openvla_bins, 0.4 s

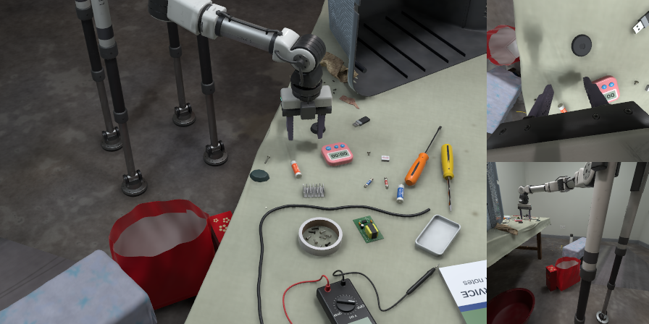R 146 -68 1570, 4 73 68, 100 -6 1, 58. Camera 1736, -4 -74 -67

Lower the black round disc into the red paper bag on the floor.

143 110 148 128 128 128 134
